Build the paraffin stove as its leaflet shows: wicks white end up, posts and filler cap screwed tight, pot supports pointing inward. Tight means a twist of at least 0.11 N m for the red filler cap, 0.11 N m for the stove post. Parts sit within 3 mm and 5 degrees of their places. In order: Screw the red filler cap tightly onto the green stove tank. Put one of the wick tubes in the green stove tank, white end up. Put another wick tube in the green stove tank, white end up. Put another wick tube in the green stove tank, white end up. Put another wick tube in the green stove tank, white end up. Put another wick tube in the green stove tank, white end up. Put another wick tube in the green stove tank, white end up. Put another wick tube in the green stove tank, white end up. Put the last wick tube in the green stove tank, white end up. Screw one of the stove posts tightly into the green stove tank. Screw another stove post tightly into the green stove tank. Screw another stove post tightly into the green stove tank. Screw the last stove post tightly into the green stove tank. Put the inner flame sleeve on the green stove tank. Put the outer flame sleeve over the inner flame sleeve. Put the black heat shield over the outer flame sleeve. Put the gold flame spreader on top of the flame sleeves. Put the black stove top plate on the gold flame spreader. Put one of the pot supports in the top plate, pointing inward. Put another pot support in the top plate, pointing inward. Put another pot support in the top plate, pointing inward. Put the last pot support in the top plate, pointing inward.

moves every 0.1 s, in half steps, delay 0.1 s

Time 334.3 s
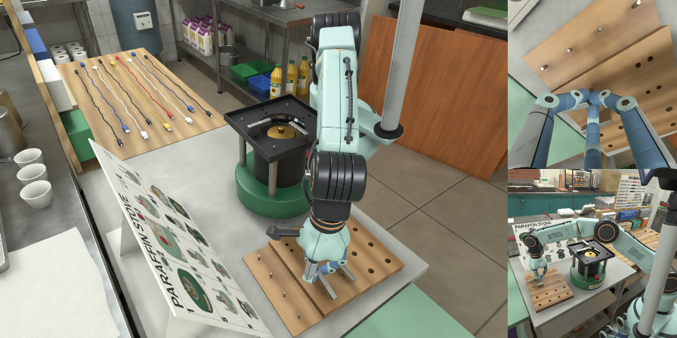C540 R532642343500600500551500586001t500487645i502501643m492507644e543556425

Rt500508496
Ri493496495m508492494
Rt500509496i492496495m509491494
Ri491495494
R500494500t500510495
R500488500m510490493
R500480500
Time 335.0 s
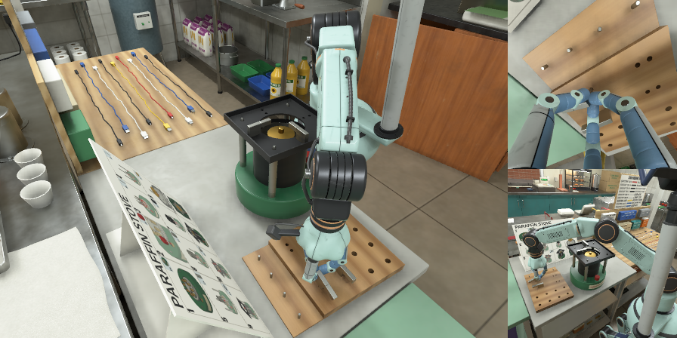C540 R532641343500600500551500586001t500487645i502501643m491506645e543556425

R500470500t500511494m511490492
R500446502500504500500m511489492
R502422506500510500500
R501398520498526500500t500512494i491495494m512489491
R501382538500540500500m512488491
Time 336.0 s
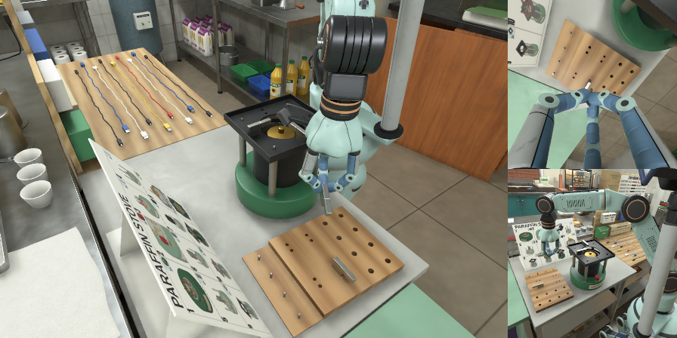C540 R533597363497600497588503547001t500488645i502501643m491506645e545530448

R507436625498568502500i491495494m513487490
R507444629498564500500
R505450629498562500500
R505460631498560500500
R505470633498558500500
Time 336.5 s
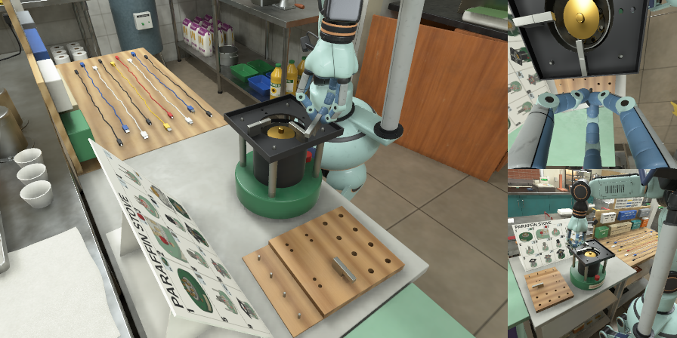C540 R535582396495600495599505488001t500488645i502501643m491506645e547513482

R505494631498550500500
R506520617500540500500t500513493i492496495m512486490
R504544581502526500500
R503554542502514500500
R501546516
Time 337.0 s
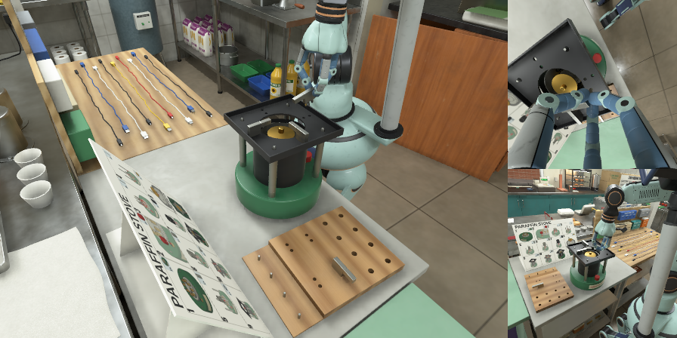C540 R536585425493600495588504454001t500488645i502501643m491506645e551510512

R500530506
R500514502
hold
R500500500
hold
Ri493496496
R504500500505496508500
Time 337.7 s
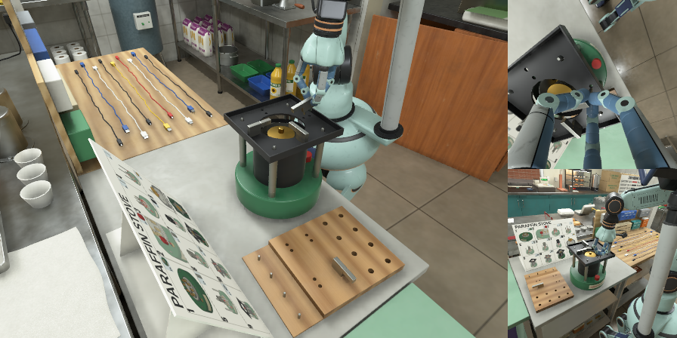C540 R536591426493600496588504453001t500488645i502501643m491506645e551510513

R506502498511494519500
R508500499512492523500
R508500499513492521500m512485489
R506502500507496515500
R502506500
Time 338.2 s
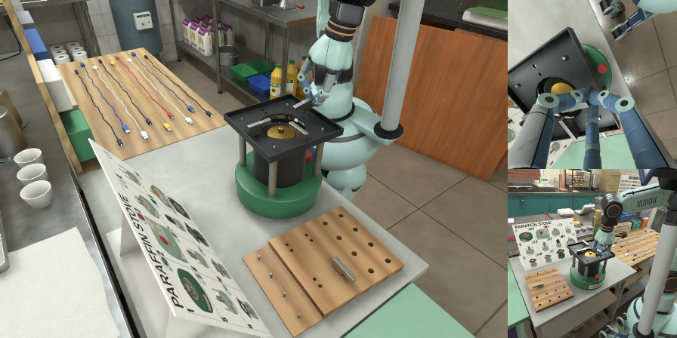C540 R537591426478598504589521459001t500488645i502501644m491506645e549510508

R500510500
R500510500
R500508500t500514492i494497496
R500508500
R500510500
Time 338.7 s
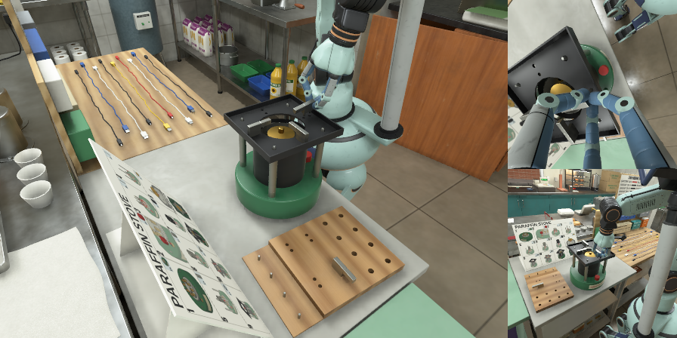C540 R537593426476597504588524459001t500488645i502501644m491505645e549510507

R500510500
hold
hold
R500500500i495498497m513485489
hold
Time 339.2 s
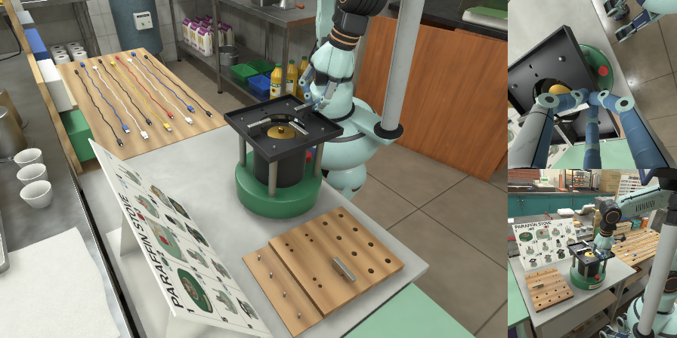C540 R537595426476597504588524459000t500488645i501501643m491505644e549510507

hold
hold
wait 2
R500496500t500510495i499500500m508488493
R500494500
R500494500
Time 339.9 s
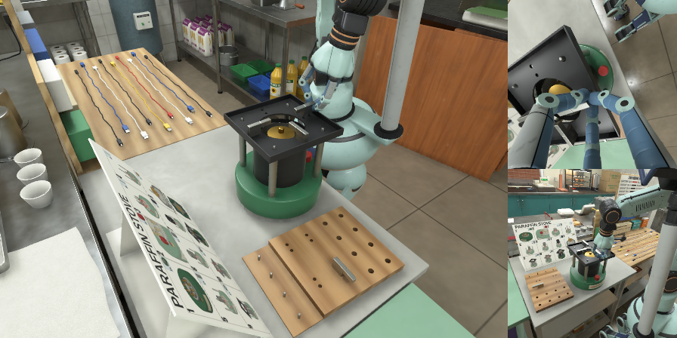C540 R537594426476597504588524459001t500487645i502501644m490506645e549510507

R500496500t500511494
hold
hold
R500500500498500500500
R500500502494502500500
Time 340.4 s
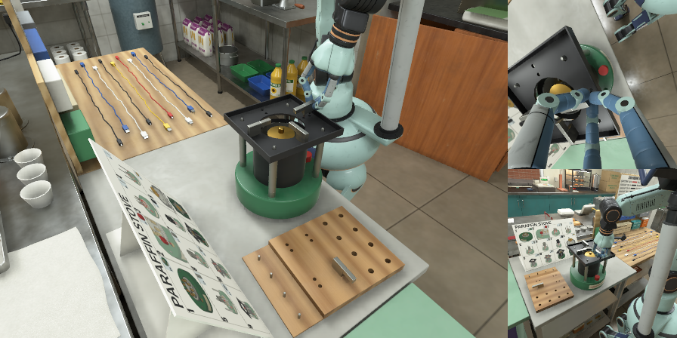C540 R537593426476597504588523459002t500487645i502501644m490506645e549510507

R500500502488504501500
R500500504482504501500
R500500504480504501500
R500500502482506501500
R500500500486504501500
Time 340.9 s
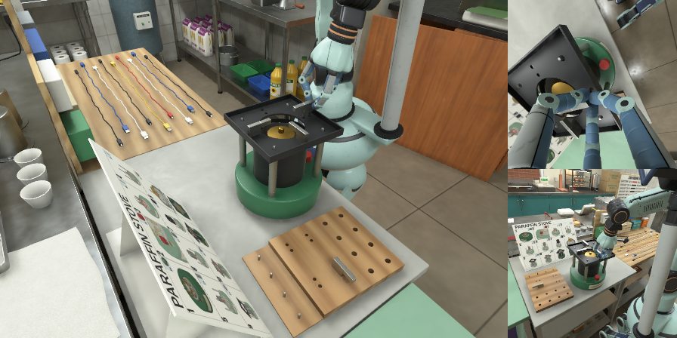C540 R537593426475596490586517452002t500487645i502501644m490506645e548511516

R500500500490502501500
hold
hold
hold
R500504500
R500508500
